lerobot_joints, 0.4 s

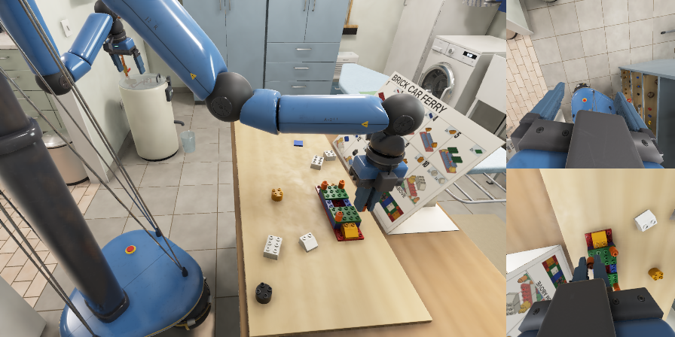R joints 69 36 62 0 -99 71, 285 -736 95, -1 1 -100, -65 76 1, 14. L joints 15 -3 129 0 -114 5, 413 303 160, 21 6 -98, 34 -94 2, 94. Torso joints 781. Base. Camera -226 -781 531, 65 45 -61, 59 -81 2
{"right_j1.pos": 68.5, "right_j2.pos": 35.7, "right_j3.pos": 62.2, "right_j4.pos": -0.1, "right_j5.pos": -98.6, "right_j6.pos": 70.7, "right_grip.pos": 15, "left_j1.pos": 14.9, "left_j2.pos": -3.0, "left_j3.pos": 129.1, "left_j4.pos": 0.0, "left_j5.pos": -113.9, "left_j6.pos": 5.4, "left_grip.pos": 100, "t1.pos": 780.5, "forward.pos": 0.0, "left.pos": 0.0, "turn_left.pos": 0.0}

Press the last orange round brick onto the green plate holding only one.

{"right_j1.pos": 68.6, "right_j2.pos": 35.4, "right_j3.pos": 61.8, "right_j4.pos": 0.0, "right_j5.pos": -97.5, "right_j6.pos": 70.6, "right_grip.pos": 0, "left_j1.pos": 14.8, "left_j2.pos": -2.9, "left_j3.pos": 129.1, "left_j4.pos": 0.0, "left_j5.pos": -113.9, "left_j6.pos": 5.4, "left_grip.pos": 100, "t1.pos": 780.5, "forward.pos": 0.0, "left.pos": -0.2, "turn_left.pos": 0.0}
